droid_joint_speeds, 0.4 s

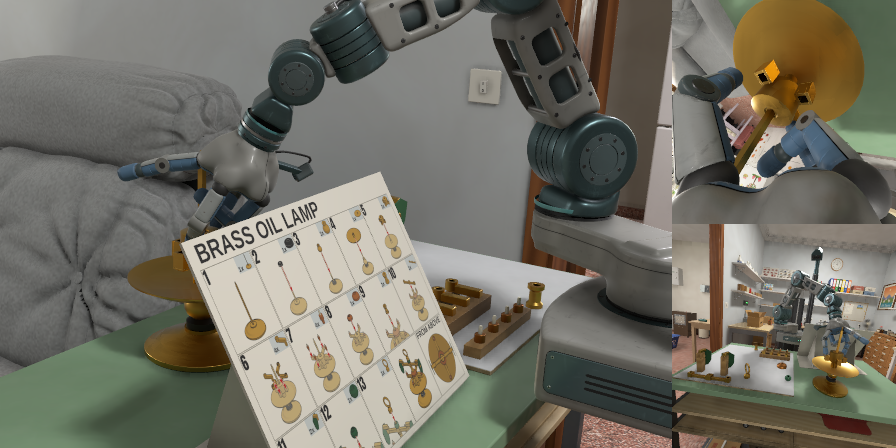R joints 27 -76 24 100 17 29 -76, 610 244 173, 48 16 -86, -37 93 -4, 76, tips 0 -79 157, -23 0 98, 0 17 155, -126 0 136. Torso joints 589. Base. Camera -136 1074 498, 52 -81 -26, -84 -55 4

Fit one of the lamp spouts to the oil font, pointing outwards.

[0.00, 0.00, 0.00, 0.00, 0.00, 0.00, 0.00, 0.54, 0.000, 0.044, 0.007, 0.000, 0.000, 0.000, 0.000, 0.012, 0.003, 0.000, 0.000, 0.000, 0.000, 0.000, 0.000, 0.000]
